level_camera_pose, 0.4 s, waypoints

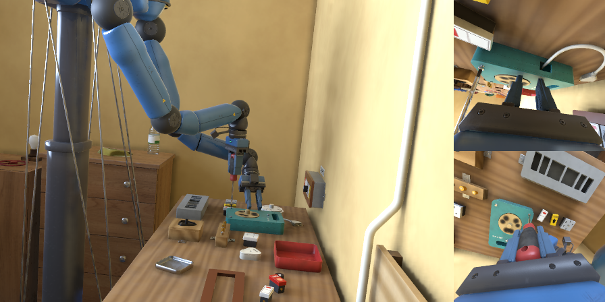R 55 301 1693, 1 100 1, -44 0 90, 33. L 141 429 1693, 13 70 -70, 98 -1 18, 29. Base. Camera 489, 1 14 99, 100 -9 0
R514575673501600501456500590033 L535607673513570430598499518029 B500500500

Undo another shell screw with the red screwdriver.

R514576673501600501413500549000 L535607673512571430598500518029
